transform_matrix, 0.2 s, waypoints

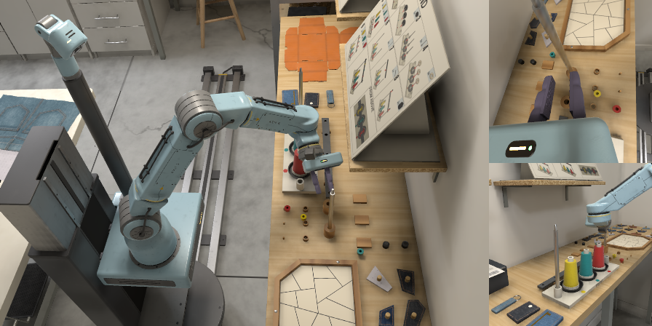R 579 50 143, 25 -84 -47, -96 -28 -1, 24. Base. Camera 538 -698 1169, -13 63 -77, 99 9 -10
matrix: 0.128 -0.960 0.251 0.579 -0.457 -0.281 -0.844 0.050 0.880 -0.007 -0.475 0.143; gripper: 0.024
base: 0.000 0.000 0.000

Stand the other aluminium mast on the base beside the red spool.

matrix: 0.123 -0.962 0.244 0.582 -0.459 -0.274 -0.845 0.042 0.880 -0.008 -0.475 0.143
